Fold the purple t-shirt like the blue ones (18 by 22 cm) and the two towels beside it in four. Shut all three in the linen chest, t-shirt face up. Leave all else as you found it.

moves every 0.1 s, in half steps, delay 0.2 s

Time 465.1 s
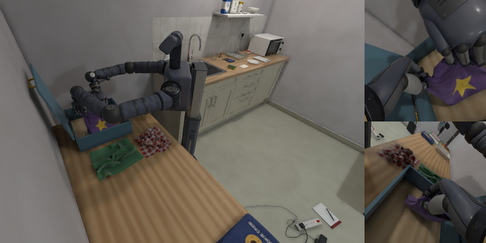C539 R381679505507599491563489424000t516542623i521558627m504557625r488547619l472550609e409636585 L356679483506599492564490424000t513463624i522450625m502448628r487453622l472451609e429627419

R484522522 L483522523
R484522522498500501500 L484524522
R483524523 L484524522
R484526522499500498500 L484524522497500500500e484502530
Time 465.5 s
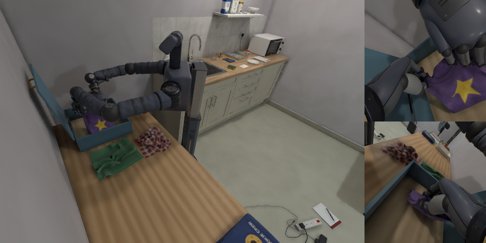C539 R377685511508599491564488424000t516542623i521558627m504557625r488547619l472550609e409639587 L351685489507599491564489424000t513463624i522450625m502448628r487453622l472451609e424630426

R483526520e500508497 L484526522
R484526519 L483524520
R486524517 L484526519
R489530518 L489530518
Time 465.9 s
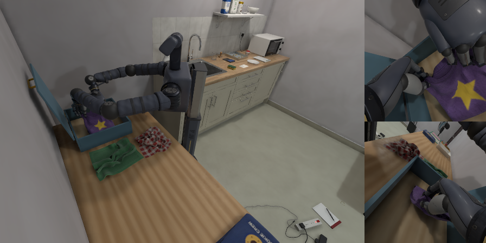C539 R373690515508599490563487424000t516542623i521558627m504557625r488547619l472550609e410642587 L348690493508599490564488424000t513463624i522450625m502448628r487453622l472451609e422631432

R486528517499500498500 L488528516499500498500
R488530516 L488530516
R489530515 L488530516
R489532515 L489532515
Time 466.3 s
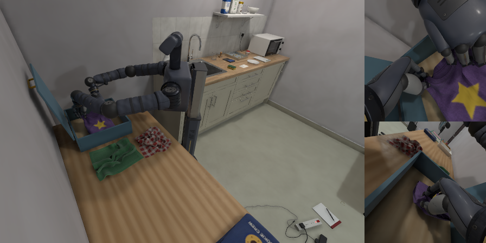C539 R370697519509599489563486424000t516542623i521558627m504557625r488547619l472550609e410644585 L344697498508599490564487424000t513463624i522450625m502448628r487453622l472451609e419635440

R491532513498500501500 L491532513
R492532512 L492532512
R494534511500500500500 L492532509
R495532507 L494530508
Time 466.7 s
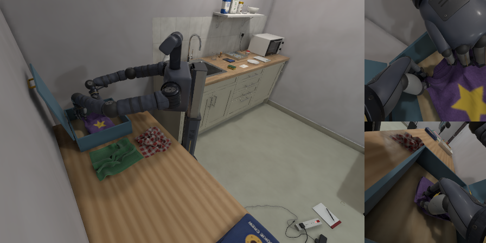C539 R367704522509599489563486424000t516542623i521558627m504557625r488547619l472550609e411648582 L342704501508599490564487424000t513463624i522450625m502448628r487453622l472451609e418640446

R497526505 L497528505
R495518504 L497520503
R497514503 L498514501
L498508501
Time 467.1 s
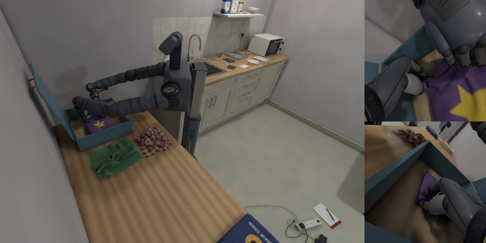C539 R366711524509599489563485424000t516542623i521558627m504557625r488547619l472550609e411650578 L341710502508599490564487424000t513463624i522450625m502448628r487453622l472451609e418644450

R501504502
hold
R500502500
hold
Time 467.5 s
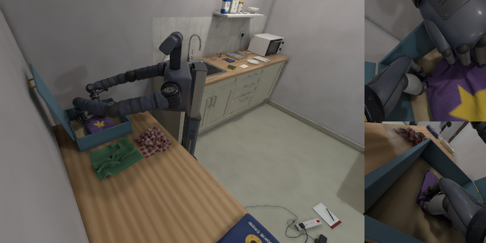C539 R366712524509599489563486424000t516542623i521558627m504557625r488547619l472550609e411650578 L340712503508599490564487424000t513463624i522450626m502448628r487453622l472451609e418644451

hold
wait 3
Rt505538477i498471486 L500500500t508458477
R498500501503500503500t503527486i499480491m500493496r500505501l499505501 L498500501501500502500t506469485i497516492m503510493r500495500l499495501
R498498504505500503500t500504497i500496497m500503499r500510501l499511501 L497498503505500503500t503492496i499498498m501494498r499485501l499486501
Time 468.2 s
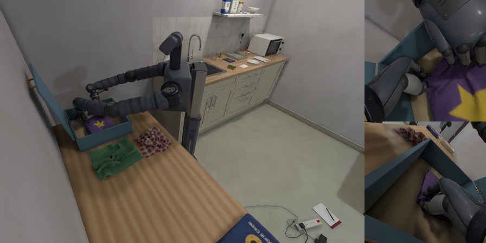C539 R366712524509599489563486424000t516542623i521558627m504557625r488547619l472550609e411650578 L340712503508599490564487424000t513463624i522450626m502448628r487453622l472451609e418644451

R497496505505500503500t499487501i499508499m500510500r499519502l500518500 L498496504507500505500t502509500i500485500m501490497r499483500l500483501
R495496504507500505500t499483501i497511499m500510500r499517502 L497496505507500505500t502512501i499482501m501487498r501488500l501484500
R497496505507500505500t499482501i498511499m500509500l501508499 L495496507507500505500t501515502i498484499m502488498r501492499l502492499
R495494507505500506500t500492500i499505499m500503500l501504500 L495494507505500506500t500507501i499493499m501493500l501495499
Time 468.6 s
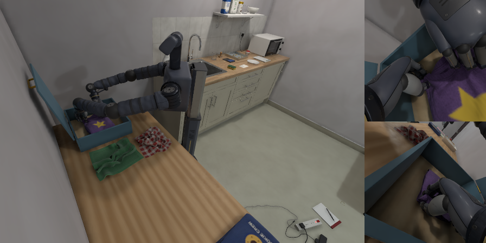C539 R365711525506600492564490424010t515537623i522561626m504563625r488561621l472564610e411650579 L340711503506600493564491424009t515465623i522441625m503440625r486438622l471437610e418645449

R494492508505500506500t500499500i500501500 L497494508505500506500t500502500i500500499m500498500
R494492508507500505500l500501500e498482510 L494494508507500505500t500499500m500501501l500499500
R494494508507500505500t500503500i500501500r500497500l500497500e498486507 L494494508507500505500r500499500
R494494508504500505500t501510498i500497499m500498499r500496500l500496500e498492507 L495496510507500505500t500499500m500501500
